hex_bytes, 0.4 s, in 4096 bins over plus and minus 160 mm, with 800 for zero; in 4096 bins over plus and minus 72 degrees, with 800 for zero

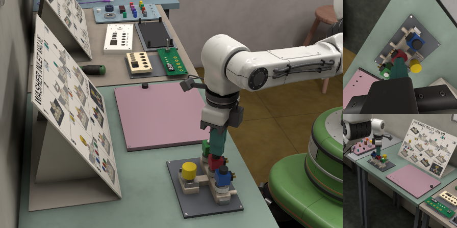R 113 650 855, 0 100 0, -46 0 -89, 0. Base. Camera 744, 1 55 84, 100 -2 0

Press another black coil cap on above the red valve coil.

80480574A800800800FFF800800800
